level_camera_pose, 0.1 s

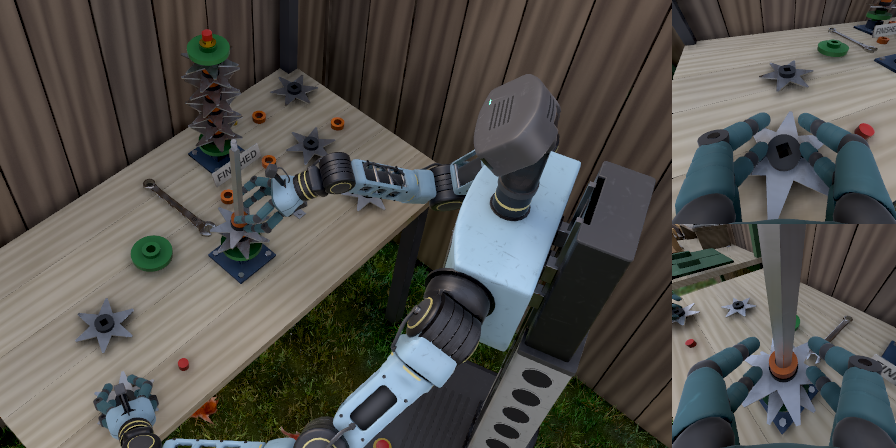R -125 1265 1005, -86 50 -8, -9 0 100, 49, tips 19 -33 131, 19 33 131, -19 33 131, -19 -33 131. L -335 1374 637, -37 50 78, 90 0 43, 28, tips 19 22 131, 19 -22 131, -19 -25 132, -19 25 132. Base. Camera 1429, 4 79 61, 100 -5 0
R469816501414550492491500600049t500500500i500500500m500500500r500500500 L416843409463550578590500543028t500500500i500500500m500500500r500500500 B500500500

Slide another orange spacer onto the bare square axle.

R479814505414550493492500600050r500499500 L418832413463550578590500543028m500516495r500485495
